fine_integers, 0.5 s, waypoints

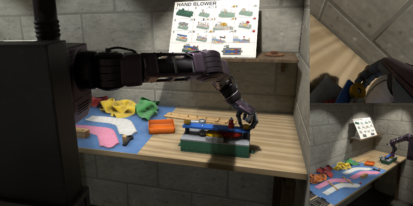R 493 -549 112, 0 0 -100, -11 -99 0, 21, tips 12 22 104, 21 56 105, 5 55 106, -8 36 47, -18 35 43. Base. Camera -730 -497 579, 93 24 -29, 24 -97 -4
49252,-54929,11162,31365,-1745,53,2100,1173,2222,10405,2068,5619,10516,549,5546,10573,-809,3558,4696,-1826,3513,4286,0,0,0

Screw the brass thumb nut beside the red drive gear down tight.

49277,-54988,11155,31427,-181,21,4386,1183,1094,10429,2034,6596,10520,549,6957,10486,-809,3458,4996,-1726,3313,4586,5,-9,2
